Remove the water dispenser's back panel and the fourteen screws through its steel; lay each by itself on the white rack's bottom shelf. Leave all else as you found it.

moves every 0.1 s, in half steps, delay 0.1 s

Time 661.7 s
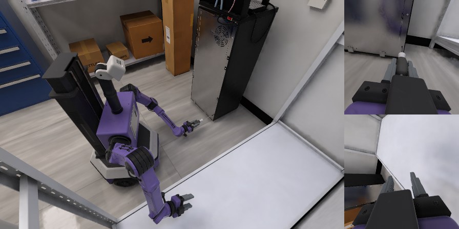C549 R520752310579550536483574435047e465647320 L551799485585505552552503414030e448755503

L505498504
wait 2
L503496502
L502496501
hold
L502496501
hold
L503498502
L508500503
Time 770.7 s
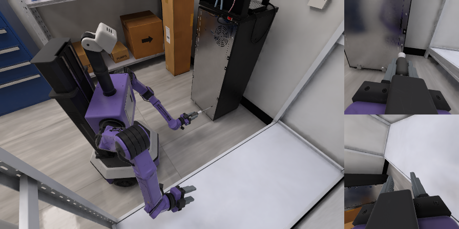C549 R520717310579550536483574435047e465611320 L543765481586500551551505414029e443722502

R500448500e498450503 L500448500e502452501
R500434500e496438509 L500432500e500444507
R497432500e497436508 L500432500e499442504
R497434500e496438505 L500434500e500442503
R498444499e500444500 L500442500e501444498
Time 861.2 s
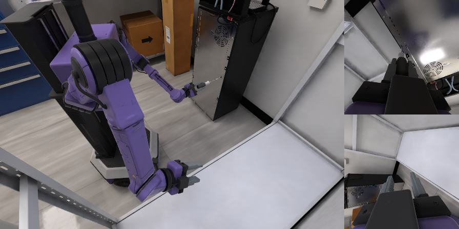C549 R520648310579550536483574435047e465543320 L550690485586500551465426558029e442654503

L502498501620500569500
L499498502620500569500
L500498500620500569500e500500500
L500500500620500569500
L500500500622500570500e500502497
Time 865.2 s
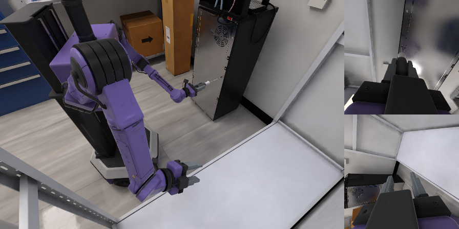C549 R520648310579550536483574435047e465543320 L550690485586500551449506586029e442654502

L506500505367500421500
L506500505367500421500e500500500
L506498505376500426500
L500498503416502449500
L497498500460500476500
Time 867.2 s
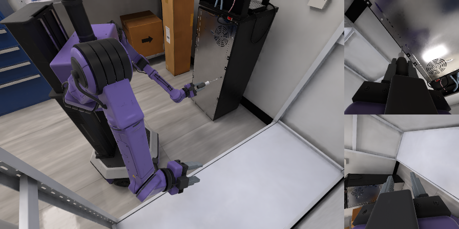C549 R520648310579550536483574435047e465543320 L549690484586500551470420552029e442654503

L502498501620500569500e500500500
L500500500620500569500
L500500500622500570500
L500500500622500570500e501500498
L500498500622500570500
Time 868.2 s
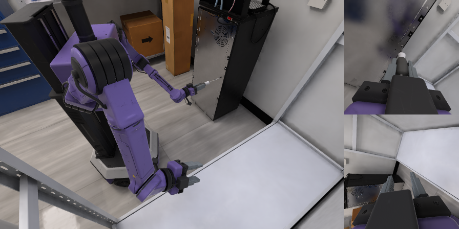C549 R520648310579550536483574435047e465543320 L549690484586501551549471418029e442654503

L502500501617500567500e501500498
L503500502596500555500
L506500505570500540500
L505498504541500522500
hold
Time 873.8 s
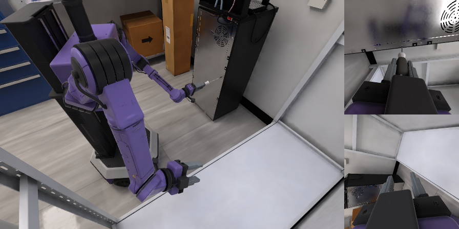C549 R520648310579550536483574435047e465543320 L549689484586500551520408466029e441654503

L500498500622500570500
L500498500620500569500e501500498
L502498501620500569500
L500498500620500569500e500502497
L502500501617500567500
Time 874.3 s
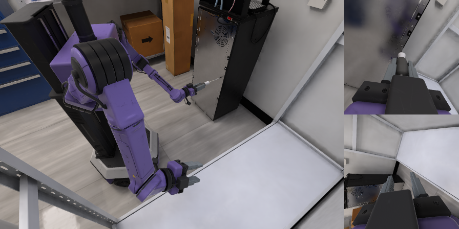C549 R520648310579550536483574435047e465543320 L549689484586501551550480416029e441654503

L503498502596500555500
L506500505571500539500
L505498504541500522500
hold
hold
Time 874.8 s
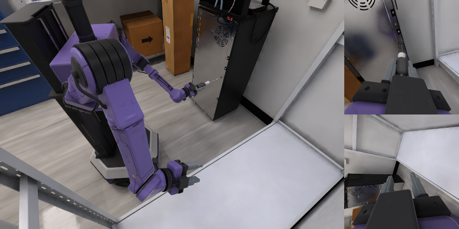C549 R520648310579550536483574435047e465543320 L550690485586500551545548425029e442654503

hold
hold
hold
L505498504461500475500e498504496
L506498505421500453500
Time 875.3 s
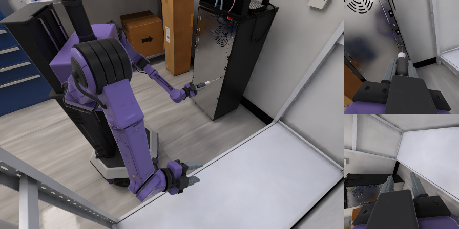C549 R520648310579550536483574435047e465543320 L550690485586500551544551426029e442654503

L506498505389500432500e498502496
L506498505376500426500e498500499
L506498505371500422500e498500499
L506498505370500421500
L506498505367500421500e500498500
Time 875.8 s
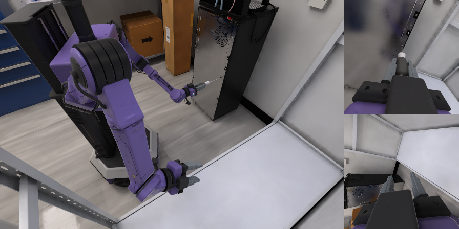C549 R520648310579550536483574435047e465543320 L550690484586500551549469419029e442654502

L505498506367500421500e500498500
L505498506367500421500
L505500506370500421500e502500501
L506500505370500421500e501500498
L506498505368500423500e501502498
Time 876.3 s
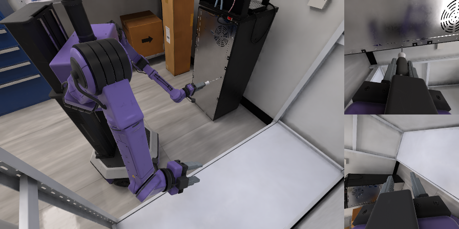C549 R520648310579550536483574435047e465543320 L550690484586500551511402481029e441654502

L506498505367500421500
L505498506367500421500
L505500506367500421500e502500501
L505498506368500423500e498500499
L506498505368500423500e500502497
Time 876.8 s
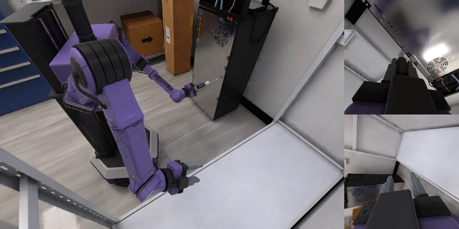C549 R520648310579550536483574435047e465543320 L549689484586500551463431562029e441654502

L506498505368500423500e502500497
L506500505367500421500e504500498
L506500505367500421500e503500500
L506500505367500421500e503500500
L506500505368500423500e503500500
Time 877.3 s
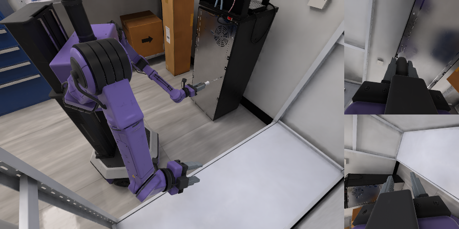C549 R520648310579550536483574435047e465543320 L549689484586500551451527583029e441655502

L506498505368500423500e502498501
L506498505376500426500e502498501
L500498503e499498502
L497498500460500476500e496500502
L497498500503500500500
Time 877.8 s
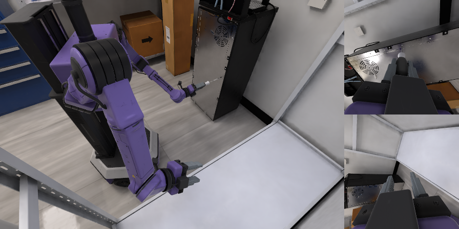C549 R520648310579550536483574435047e465543320 L549689484586500551479591535029e441655502

L497500500528500515500
L498500499561500534500
L498500499587500550500e498500499
L500500500608500563500
L500500500617500567500e497502498
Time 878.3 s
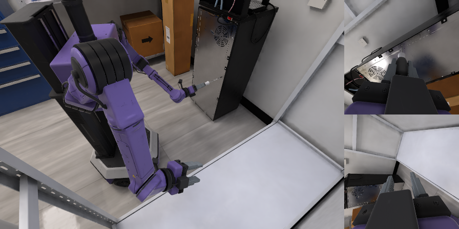C549 R520648310579550536483574435047e465543320 L549689484586500551464571561029e441655502

L500498500620500569500
L500498500620500569500
L500498500620500569500e499500502
L500500500620500569500
L502500501620500569500e497502498
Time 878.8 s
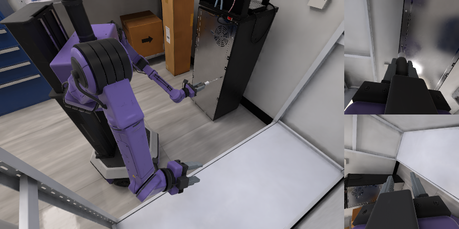C549 R520648310579550536483574435047e465543320 L549689484586500551450484585029e441655502

L500500500620500569500
L500500500622500570500e497500500
L499498502622500570500
L499498502622500570500e497500500
L502498501620500569500
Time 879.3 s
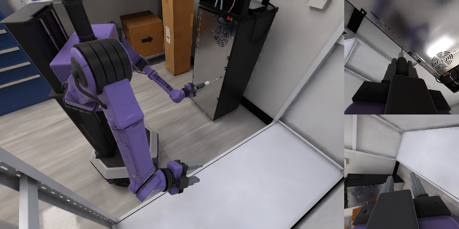C549 R520648310579550536483574435047e465543320 L549690484586500551478410537029e441655502

L500500500620500569500e500502497
L500498500620500569500
L500498500620500569500e498500499
L500498500622500570500
L500500500622500570500e500502497
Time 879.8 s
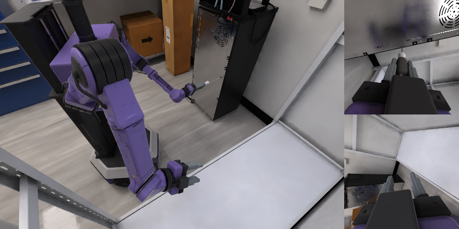C549 R520648310579550536483574435047e465543320 L549689484586500551525412459029e441655502

L500500500622500570500
L500500500620500569500e500502497
L502498501620500569500
L499498502620500569500e500500497
L502498501617500567500
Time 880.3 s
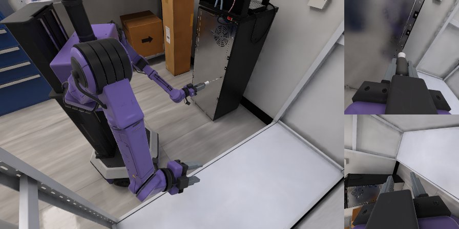C549 R520648310579550536483574435047e465543320 L549690484586501551551489415029e441655502

L503498502596500555500
L506498505571500539500
L505498504541500522500
hold
hold
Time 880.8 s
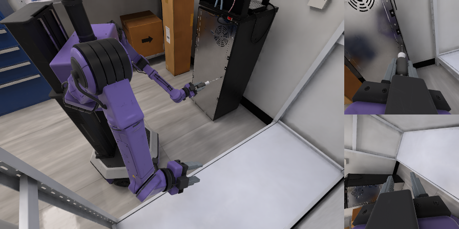C549 R520648310579550536483574435047e465543320 L549690484586500551544550425029e441654502

hold
hold
hold
L505498504462500478500e498504496
L506498505426500456500
L506498505395500437500
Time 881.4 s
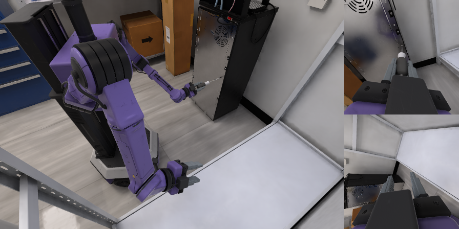C549 R520648310579550536483574435047e465543320 L549690484586500551545548425029e441654502

L506498505383500430500e501500498
L506498505378500427500e498500499
L506498505376500426500e498502499
L506498505376500426500
L506498505376500426500
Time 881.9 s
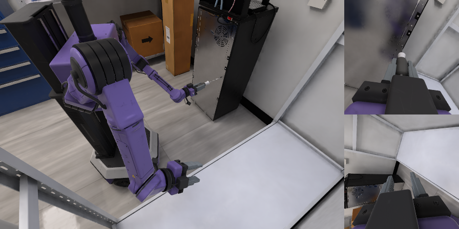C549 R520648310579550536483574435047e465543320 L549690484586501551548464420029e441655502

L506498505374500424500e502498501
L505498506374500424500
L505498506374500424500e498500499
L505498506376500426500e498500499
L506498505376500426500e500500497
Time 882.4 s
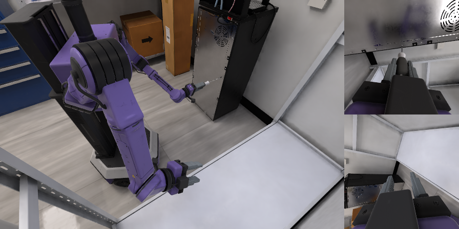C549 R520648310579550536483574435047e465543320 L549690484586500551512403480029e441655502

L506498505375500427500e501500498
L506498505375500427500e503498500
L506498505375500427500e503498500
L506498505376500426500e503498500
L506498505376500426500e503500500
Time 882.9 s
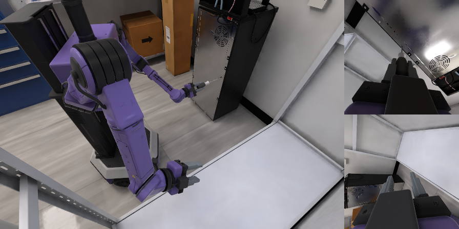C549 R520648310579550536483574435047e465543320 L549689484586500551466426558029e440655502

L505498506376500426500e503500500
L505498506375500427500e503498500
L505498506375500427500e503498500
L506498505381500429500e503498500
L506500505413500447500
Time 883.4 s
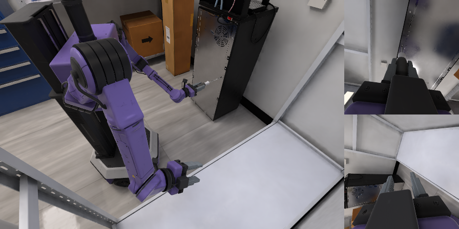C549 R520648310579550536483574435047e465543320 L549689484586500551450514585029e440655502

hold
L506498505478500486500
hold
hold
hold
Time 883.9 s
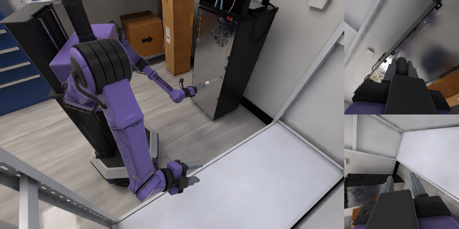C549 R520648310579550536483574435047e465543320 L549690484586499551457555572029e441655501

L499498502
L491498496
L470498483
L453500473506500502500
L459500475535500520500e474510501
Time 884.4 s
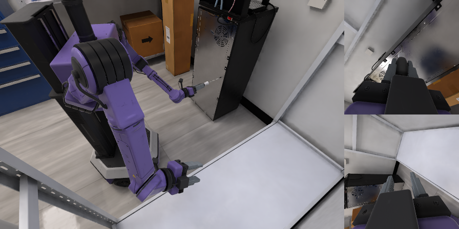C549 R520648310579550536483574435047e465543320 L547689483586500551458555572029e440655502

L473500486571500541500e481508499
L490498493600498557500e491504496
L497500498612500563500e495502496
L500500500617500567500
L500500500617500570500e496502499
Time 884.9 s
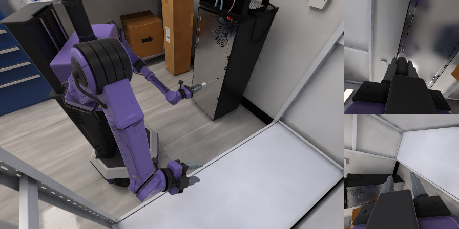C549 R520648310579550536483574435047e465543320 L543689480586499551449497586029e436656502

L500500500617500570500
L500498500617500570500e494502498
L500498500619500568500
L500500500620500569500
L500500500620500569500
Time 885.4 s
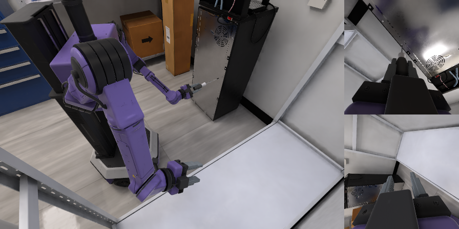C549 R520648310579550536483574435047e465543320 L543689480586500551467423555029e436657502

L500500500620500569500
L499500502617500570500
L499500502617500570500
L502498501617500570500
L502498501620500569500
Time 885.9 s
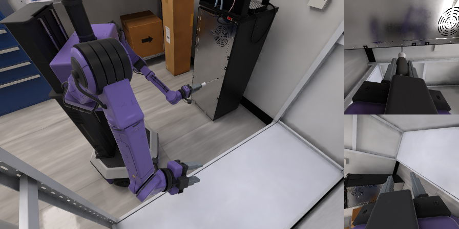C549 R520648310579550536483574435047e465543320 L543690481586500551517406471029e437656502

L502498501620500569500e501500498
L503500502619500571500
L503500502617500570500e498504496
L503500502613500566500
L502500501584500548500
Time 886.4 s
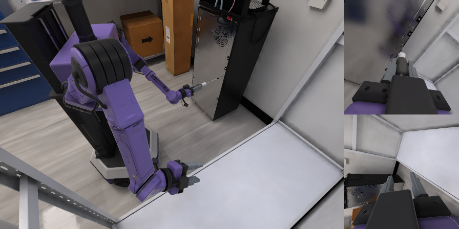C549 R520648310579550536483574435047e465543320 L543689481586500551549472418029e437655503

hold
hold
hold
L500498500502500501500
hold
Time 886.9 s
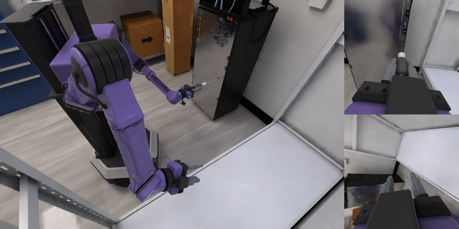C549 R520648310579550536483574435047e465543320 L543690481586500551551505414029e438656503

hold
hold
R500490500e500490500 L500492500e497494498
R500476500e500476500 L500476500e497478498
R500458500e499458502 L501456498e497462498
R499440502e496444505 L500440500e498450503
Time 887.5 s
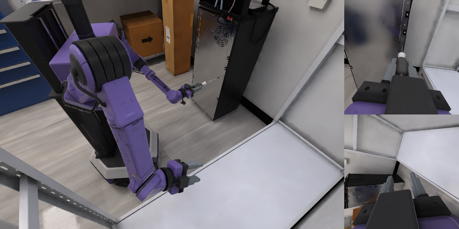C549 R520646310579550536483574435047e465541321 L544687481586500551551505414029e437655502

R499434502e495438506 L500434500e499444504
R500436500e496440505 L499436502e499442504
R498440499e499442502 L500440500e499444502
R498446499e501446498 L500446500e500444500
R500446500e501446498 L500446500e501444498
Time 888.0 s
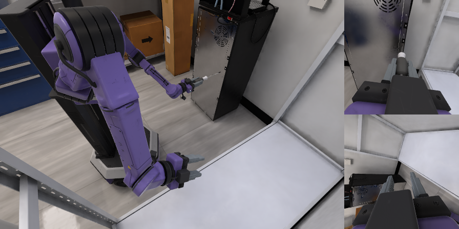C549 R520634310579550536483574435047e464530321 L544675481586501551551505414029e437644503

R500446500e501446498 L500444500e500444500
R500450500e502448497 L500448500e500444497
R500462500e504460491 L500462500e502452494
hold
R500492500
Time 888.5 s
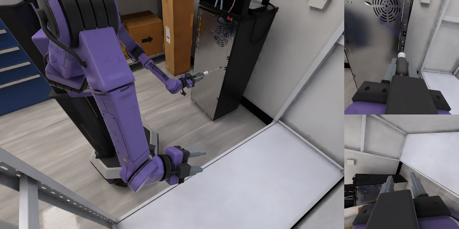C549 R520624310579550536483574435047e465520321 L544666481586500551551505414029e437633503

hold
hold
hold
L502492501
L509486504e517486514
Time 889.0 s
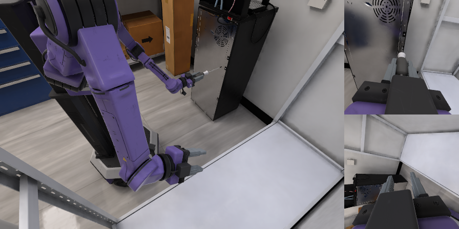C549 R520624310579550536483574435047e465518320 L544665481586500551551505414029e437632502

L513480507e525482520
Le523482519
hold
hold
hold
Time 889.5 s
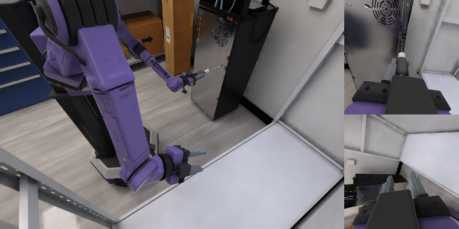C549 R520624310579550536483574435047e465518320 L545663482586500551551505414029e440629505

L502498501
hold
hold
L500498500
hold
hold
L500498500
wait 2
L513498507
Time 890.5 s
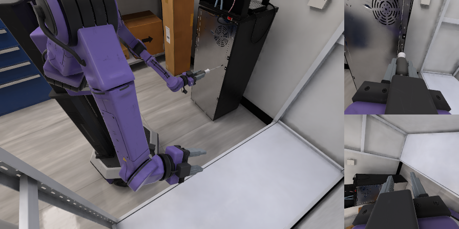C549 R520624310579550536483574435047e465518320 L545663482586500551551505414029e441629505

L523498512
L528498515
L524498515
L517498510
L511498508
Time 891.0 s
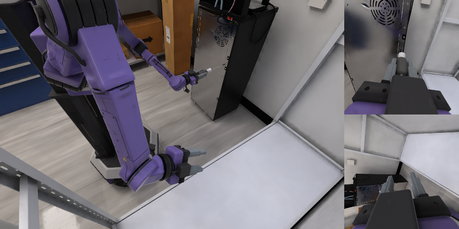C549 R520624310579550536483574435047e465518320 L549662484586500551551505414029e443628505

L506500505
L505500504
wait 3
L503500500
hold
L501502498
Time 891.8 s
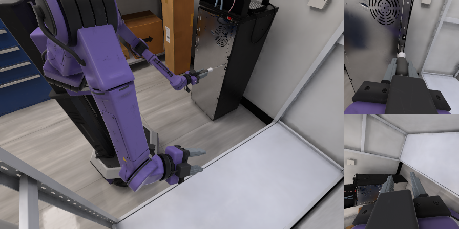C549 R520624310579550536483574435047e465518320 L551662485586500551551505414029e444628505

hold
L502500501
L503498502
L505498504
L506498505494502495500
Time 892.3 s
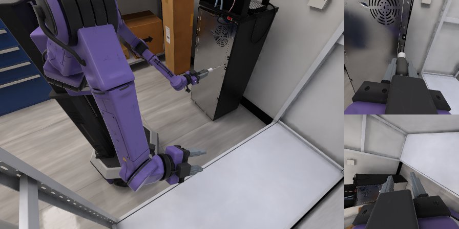C549 R520624310579550536483574435047e465518320 L551663485586501552551505414029e444628505

L508498506462502478500e498502499
L508498506432500458500e498502499
L506500505435500460500e500502497
L506500505457500474500e501500498
hold
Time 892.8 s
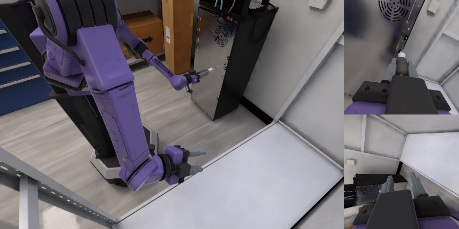C549 R520624310579550536483574435047e465518320 L551662485586501551550475417029e444628504

hold
hold
hold
L506498505460502476500
L508498506421502453500
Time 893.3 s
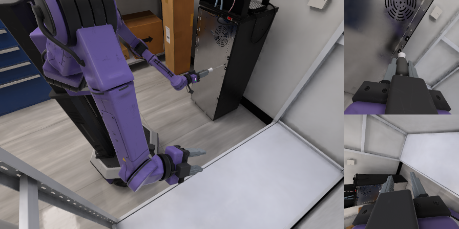C549 R520624310579550536483574435047e465518320 L551663485586501551549466419029e444628504

L508498506390500433500e500500500
L508500506378500427500e498502496
L506500505373500423500e496504495
L506498505370500424500e497502498
L506498505370500424500e498502499
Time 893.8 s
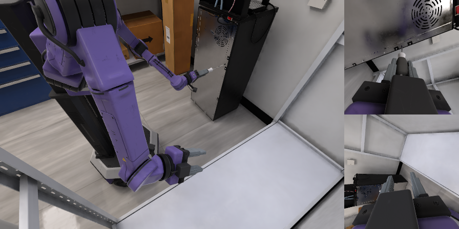C549 R520624310579550536483574435047e465518320 L551663485586500551528415454029e443628504

L506498505370500424500
L506500505371500422500
L506500505370500424500e501500498
L506500505370500424500e500502497
L506500505370500424500e497502498
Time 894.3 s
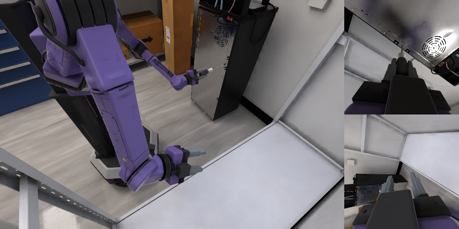C549 R520624310579550536483574435047e465518320 L551662485586500551473415546029e443629504

L506500505370500424500e500502497
L506500505370500424500e500500497
L506500505370502424500
L506500505370502424500e501500498
L508500503370500424500e501502498
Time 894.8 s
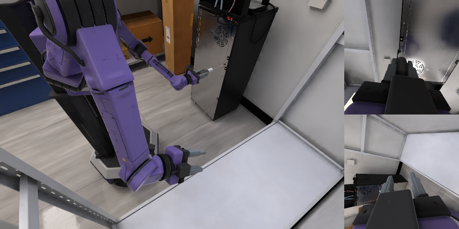C549 R520623310579550536483574435047e465518320 L551662485586500551449501586029e442629503

L508500503370500424500e501502498
L508498503370500424500e501500498
L505498504378502427500
L502498501416502449500
L498498499462502478500
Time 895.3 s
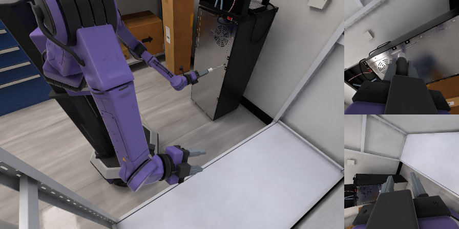C549 R520623310579550536483574435047e465518320 L551662485586500552473585545029e442630502

L497498498503500502500
L498500499532500518500
L498500499561502534500e498502499
L500500500589502551500
L498500499606502562500e498502499
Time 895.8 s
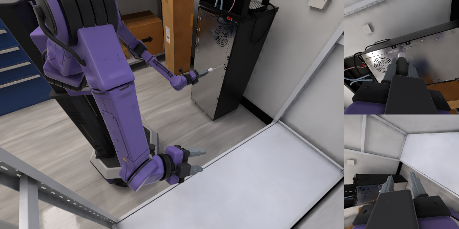C549 R520624310579550536483574435047e465518320 L551662485586500552474587543029e442629503

L501498498615500566500
L501500498619500568500e500502500
L501500498620502569500
L500498500622502570500e499500502
L500498500622502570500
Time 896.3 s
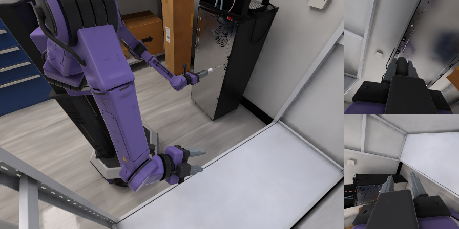C549 R520624310579550536483574435047e465518320 L551663485586500552449517585029e442629503

L500498500622502570500
L500500500620502569500e502500501
L500500500620500569500
L500500500620502569500
L500500500620502569500e502500501
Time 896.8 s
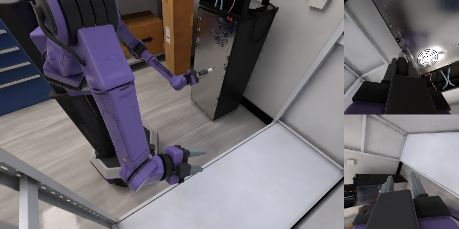C549 R520624310579550536483574435047e465518320 L550662485586500551464429560029e442629503

L502498501620502569500
L502498501622502570500
L501498498622500570500e502500501
L500498500622502570500
L500500500620502569500e501502498
